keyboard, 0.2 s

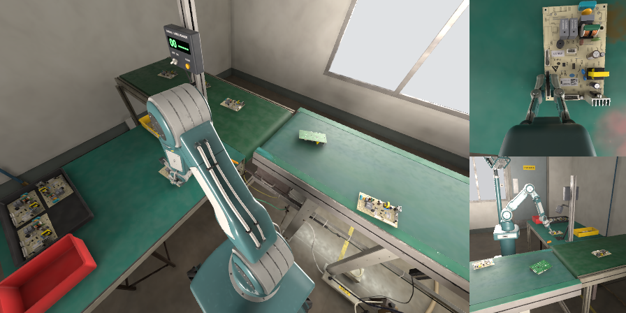R -285 709 441, -44 84 30, 57 0 82, 6. Base. Camera 1478, 0 77 64, 100 0 0

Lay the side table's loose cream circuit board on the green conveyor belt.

> d2 r7 x6
